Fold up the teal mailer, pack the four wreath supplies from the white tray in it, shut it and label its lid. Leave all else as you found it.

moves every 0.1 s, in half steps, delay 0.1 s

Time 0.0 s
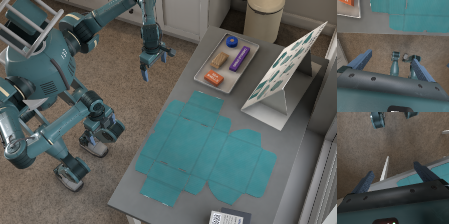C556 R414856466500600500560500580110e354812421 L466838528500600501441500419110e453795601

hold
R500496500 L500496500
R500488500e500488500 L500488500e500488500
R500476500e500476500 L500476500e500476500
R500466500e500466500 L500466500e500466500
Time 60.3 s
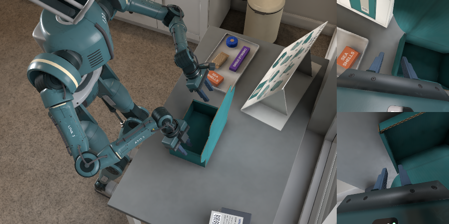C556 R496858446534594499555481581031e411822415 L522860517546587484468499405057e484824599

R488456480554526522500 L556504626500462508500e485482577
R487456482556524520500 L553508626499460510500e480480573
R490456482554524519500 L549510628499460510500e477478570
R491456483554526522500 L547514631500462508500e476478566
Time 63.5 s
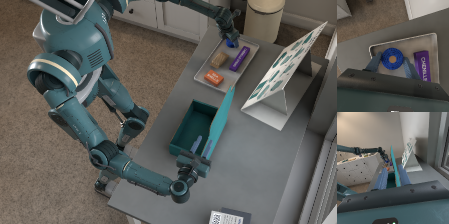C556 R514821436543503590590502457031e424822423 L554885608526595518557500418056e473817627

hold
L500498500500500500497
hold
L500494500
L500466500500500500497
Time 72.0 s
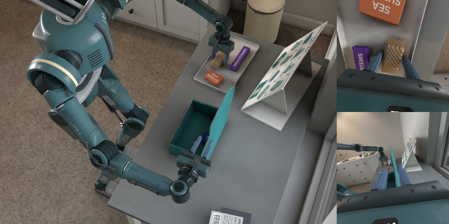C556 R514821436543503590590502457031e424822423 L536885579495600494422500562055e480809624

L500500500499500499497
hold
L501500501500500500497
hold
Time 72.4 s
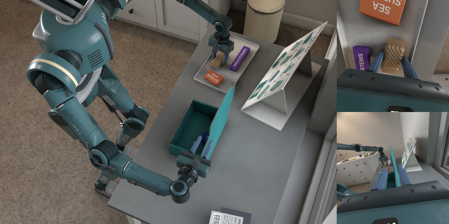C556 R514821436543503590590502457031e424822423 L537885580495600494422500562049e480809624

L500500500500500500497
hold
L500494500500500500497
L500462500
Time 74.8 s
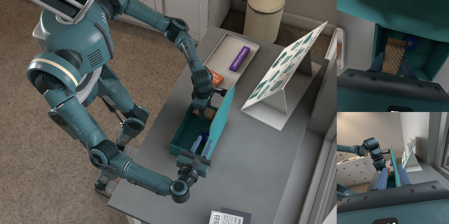C556 R514821436543503590590502457031e424822424 L516862490508600497457501410047e489815563

L503538500499500501500
L504572498e489520500
L504588498
L504584498
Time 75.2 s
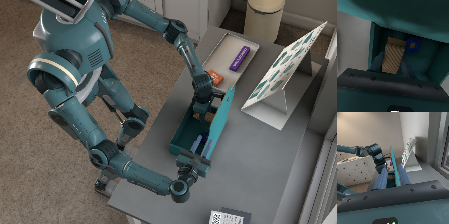C556 R514821436543503590590502457031e424822423 L517875490508600497457500410047e487819562

L501564499
L500542500499500499514
L500520500
hold
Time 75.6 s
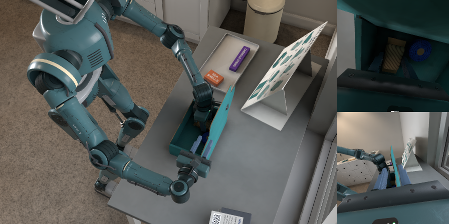C556 R514821436543503590590502457031e424822423 L517885490508600496457500410059e484822561

hold
L500500500
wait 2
L500448500
L502398504
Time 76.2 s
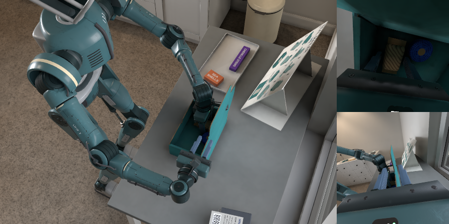C556 R514821436543503590590502457031e424822423 L517881490508600496457500410061e485822562

L502390524500504500500
L504414548499506499500e528474557
L506442581496510496500
L508466607496514493500
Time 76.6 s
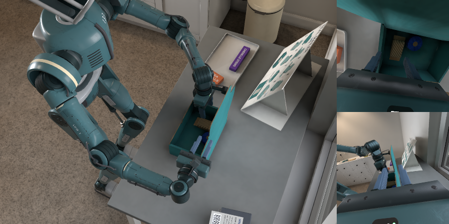C556 R514821436542503590590502457031e424822423 L518862499510599493453499412061e490816574

L515486620496514493500
L521496620496516493500
L524502620496516493500
L525504618494516492500
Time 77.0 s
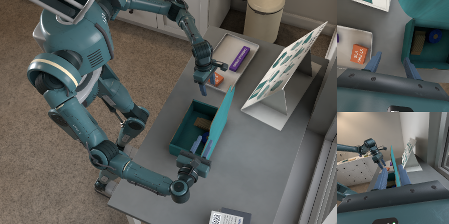C556 R514821436543503590590502457031e424822423 L523860528515598487442499419061e488816601

L522520616494516492500e461480613
L518538609496514493500e455478601
L515550594497512494500
L511552575497510494500
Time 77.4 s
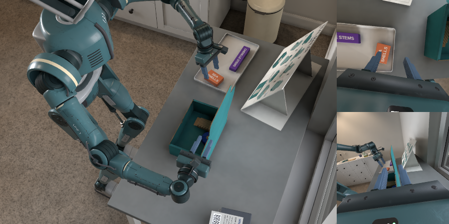C556 R514821436543503590590502457031e424822423 L526867549519597482434499425061e479812623

L508534544
hold
hold
hold
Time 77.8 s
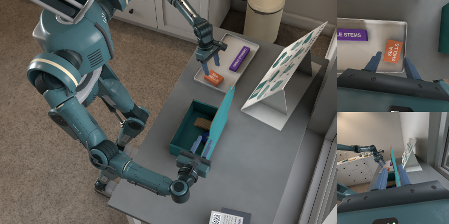C556 R514821436543503590590502457031e424822423 L527871554520596481433500426061e476812627

hold
hold
L504524498
L506548497499500499500
L504554498
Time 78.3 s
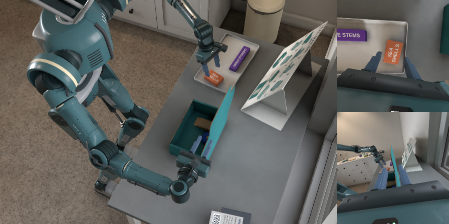C556 R514821436543503590590502457031e424822423 L528876554520596481433499426061e475814626

L503546500501500499497
L500536500
L500526500500500500497
L500512500
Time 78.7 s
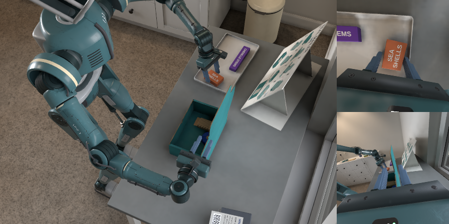C556 R514821436543503590590502457031e424822423 L528885554520596481432500426055e475817624

L500504500500500500497
hold
L500500500500500500497
hold
L500494500500500500497
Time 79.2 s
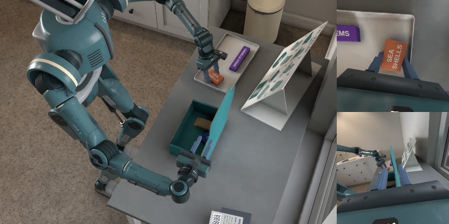C556 R514821436543503590590502457031e424822423 L528885554520596481432500426051e475817624

L500464500
L498432496
L491414475500498500500
L481414448500494500500
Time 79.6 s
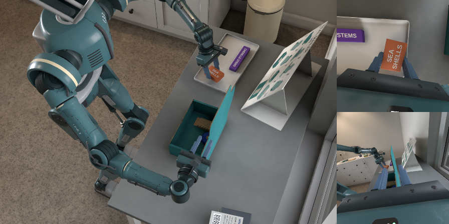C556 R514821436543503590590502457031e424822423 L527873552520596482433500426051e476814625

L473424419500492500500
L468442400500490500500
L464468388500490500500e541516411
L461490382500490500500
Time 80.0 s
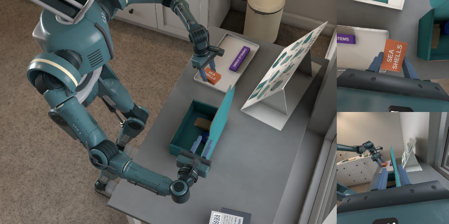C556 R514821436543503590590502457031e424822423 L520860528522596483439500421051e484816611

L461498379500488500500
L462500381499488501500
L464502388499490501500
L467504396500490500500
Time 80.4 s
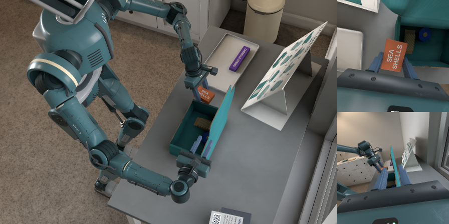C556 R514821436543503590590502457031e424822423 L511860502523596485446500416051e488821587

L468504400500490500500
L468502400500492500500e494496403
L470502399499492499500e488492400
L468504397499490499500e480490400
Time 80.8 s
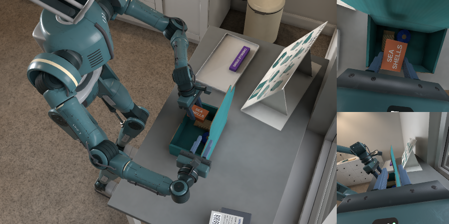C556 R514821436543503590590502457031e424822423 L505861483524596487451500413051e486820564

L467504399497490500500
L468502406499492501500
L482500444500494500500
L494500480
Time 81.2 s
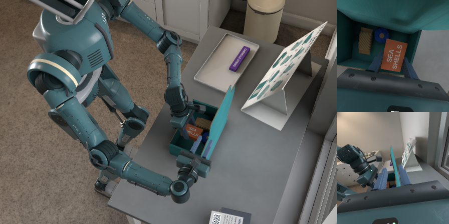C556 R514821436543503590590502457031e424822423 L499862465525596489457500410051e480817546

hold
hold
L500538500
L499576501
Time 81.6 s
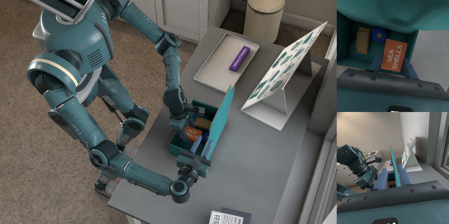C556 R514821436543503590590502457031e424822423 L499867465525596488457500410051e479819546

L497590503499502499500
L499582501
L499564501
L499542499499500501514
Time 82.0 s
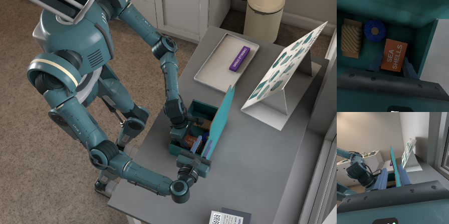C556 R514821436543503590590502457031e424822423 L499882465525596488456500410051e475825546

L500520497
L500506500
hold
hold
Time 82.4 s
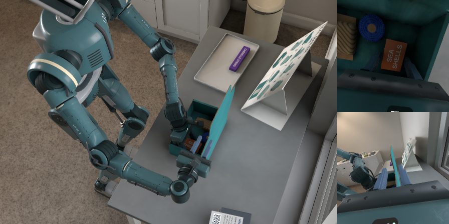C556 R514821436543503590590502457031e424822423 L499885465525596487456499410065e474826546

hold
L500446500e520478502
L502394504503502500500
L510394527504510501500
L522424558507520501500
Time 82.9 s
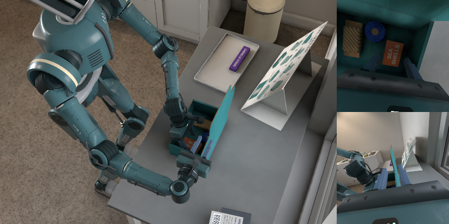C556 R514821436543503590590502457031e424822423 L499869467524596488454500411065e480821549

L537454588511534503500
L547476609513542504500
L552486619516546504500
L552488622516548504497e533474604
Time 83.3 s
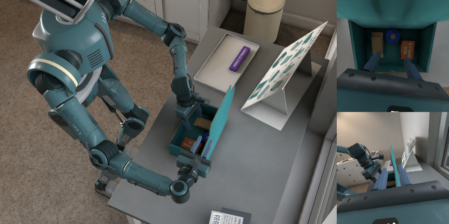C556 R514821436543503590590502457031e424822423 L509862489519598490430506429065e488818568

L553490621516548504500
L553492621516546504497
L555494619516546504500
L555498619516546504497
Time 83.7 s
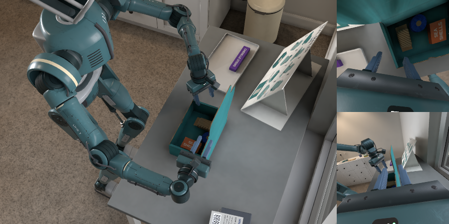C556 R514821436543503590590502457031e424822423 L521860515513599495410510458059e492812589

L558502616516546504500
L563506613516548504497
L567512612516548504500
L570516609516546504497
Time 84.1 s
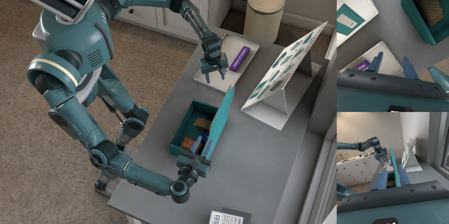C556 R514821436543503590590502457031e424822423 L532860537509600501401509489053e491807604

L573518609516546504500
L574518607514548503500e499478524
L574518607514548503500e500478517
L573518606516546501500
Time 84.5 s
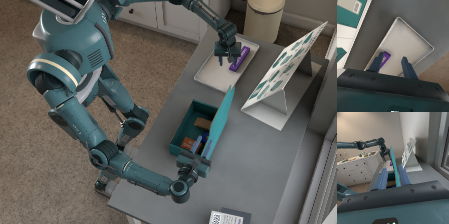C556 R514821436543503590590502457031e424822423 L548864561508599509403505525050e491802609

L566526593513542501500
L552532575510534501497
L529524542507520501497
L509510511
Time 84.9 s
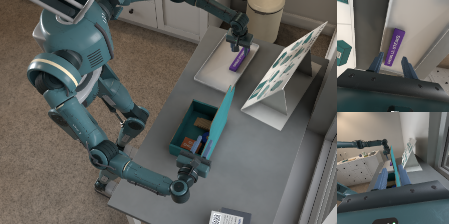C556 R514821436543503590590502457031e424822423 L561870580508599515413500550047e491802608

hold
hold
hold
hold
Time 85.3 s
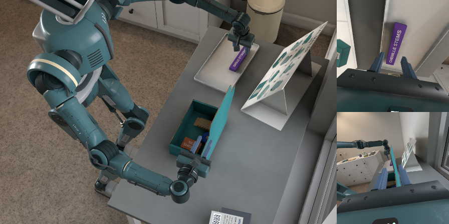C556 R514821436543503590590502457031e424822423 L561870580509598515414500551047e491802607

L497526500499502499500
L493550502499504499500
L494558503
L499548501500500500497
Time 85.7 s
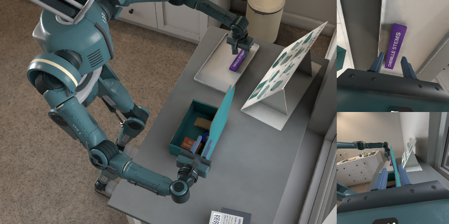C556 R514821436543503590590502457031e424822423 L560879581509598515415500553047e490806607

L501536499
L501526499500500500497
L500514500
L499504499500500500497
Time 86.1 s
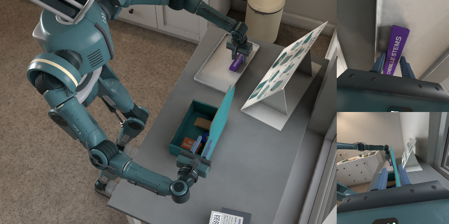C556 R514821436543503590590502457031e424822423 L560885581509598515415500553041e490809604

hold
L500498500500500500497
hold
L500500500500500500497
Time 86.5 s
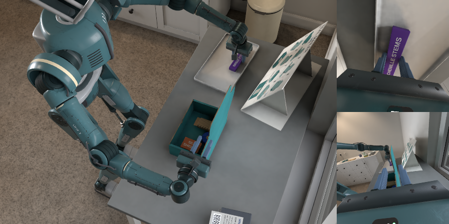C556 R514821436543503590590502457031e424822423 L560885580509598515415500553034e490809604

hold
L500494500500500500497
L500464500
L496432496
L481424474
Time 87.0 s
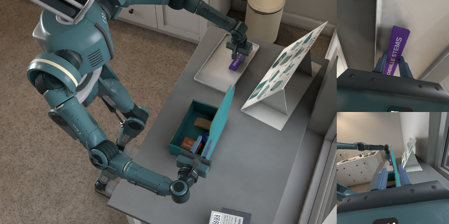C556 R514821436543503590590502457031e424822423 L560877580509598515415500553033e490806607

L464434446500498500500e502474518
L446452418e506482503
L433470400501496501500
L430478391
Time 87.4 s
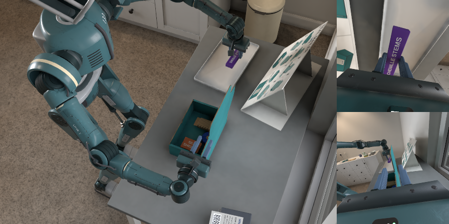C556 R514821436542503590590502457031e424822423 L549866564510598515414500551033e491802608

L430480391499496501500
L430480391499496501500
L430480391500496500500
L433482388500496500500
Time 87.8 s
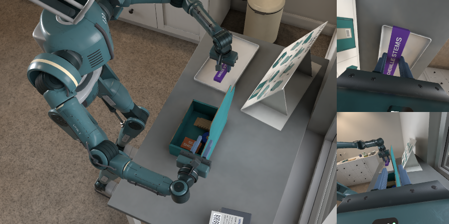C556 R514821436543503590590502457031e424822423 L536862543509598515413501549033e494804598

L437488387e511504419
L441496385500496503500e507504409
L444500385e501506401
L445502387500496500500
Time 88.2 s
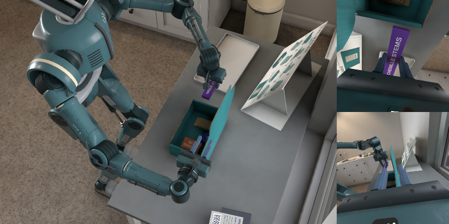C556 R514821436543503590590502457031e424822423 L521860515508598516411500546033e495806578

L450502391
L454506398500498500500
L457506400500498500500
L457506400499496499500
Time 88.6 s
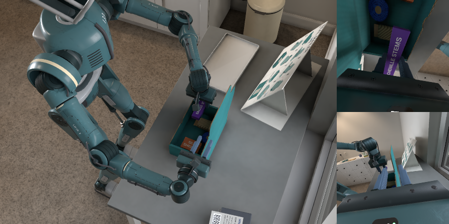C556 R514821436543503590590502457031e424822423 L510861492508598516410500544033e491807556

L460506406
L475504443
L491500480499500501500
hold
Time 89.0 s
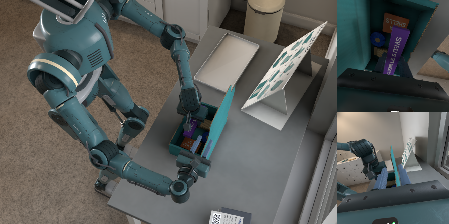C556 R514821436543503590590502457031e424822423 L504862479508598516410500543033e485806543

hold
L500530500
L497560500
L496570502
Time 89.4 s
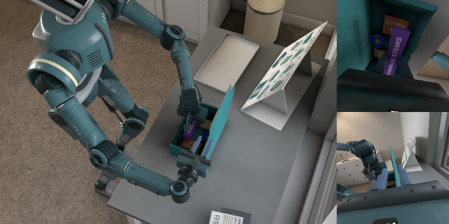C556 R514821436543503590590502457031e424822423 L504866479507598516410500543033e484808543

L497560500499500499500
L497546500
L500532500500500500514
L500516500
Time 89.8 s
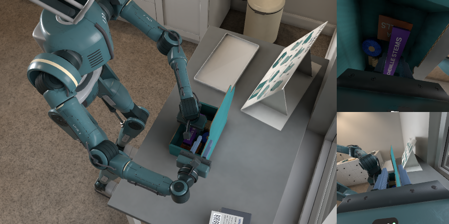C556 R514821436543503590590502457031e424822423 L504878479508598515410500543034e481813542

hold
L500500500
hold
hold
L500446500e519474510
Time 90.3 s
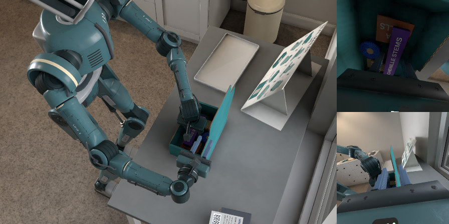C556 R514821436543503590590502457031e424822423 L504879479508598516410500543047e481813542

L500398506499500501500e534456522
L512394531492500503500
L522418560485498507500
L531436586478498512500
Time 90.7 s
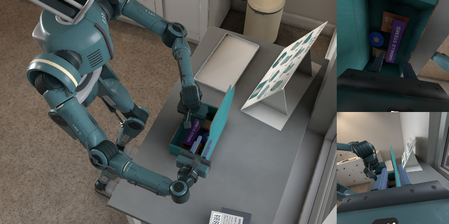C556 R514821436543503590590502457031e424822423 L507858487504600507409501542047e490807554

L537444597475500515497
L542448598473500516500
L547446590469500518497
L564440569465500519500
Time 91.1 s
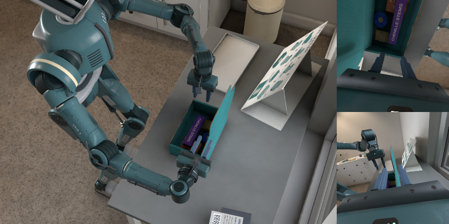C556 R514821436543503590590502457031e424822423 L517846507492598484409499542041e495807582

L582432548461500521497
L591430535459500519500
L591438526461500518497
L585466501471500513500
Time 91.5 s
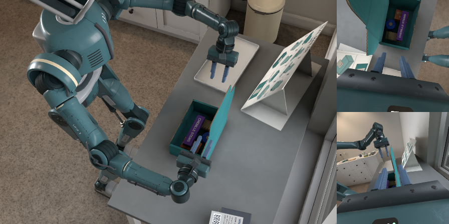C556 R514821436543503590590502457031e424822423 L534833514480589459409499542035e496803589

L579496473482500510497
L560512466490500504500
L529510481
hold
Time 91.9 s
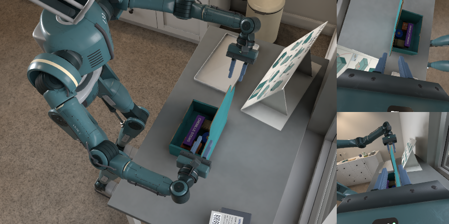C556 R514821436543503590590502457031e424822423 L546834509475584451410498543032e497798577

hold
hold
L499500499500500500497
R502500504 L497504497500500500497
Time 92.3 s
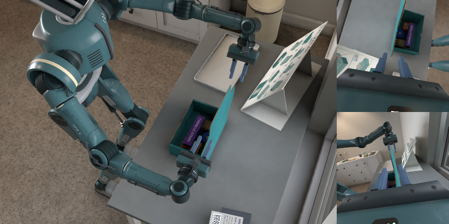C556 R514821436543503590590502457031e424822423 L546834509476584451410498543029e497798577

R512500528 L491526483
R524502553499502501480 L482552466501500501481
R524502550 L484552468
R515500531500500500475e504504507 L488534480500500500480
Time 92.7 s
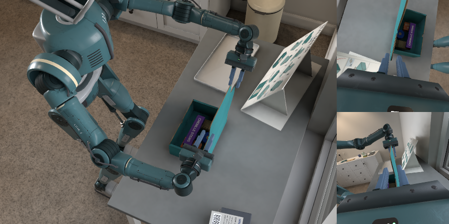C556 R518821445543504590590502457011e425825427 L543843504475584452410498543007e496802574

R506500514e503498500 L494514492
R503500503 L497506497
hold
R501500501498500496500
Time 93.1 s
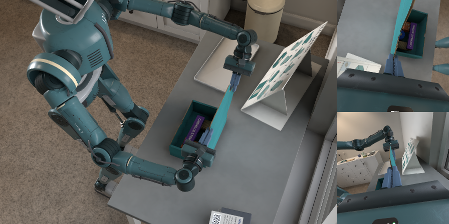C556 R518821446542504590590502457002e425824427 L543843503476584451409498542002e496803574

R493502504485500469500
R483504509470500438500
R478508512462500422500
R478512512460500417500
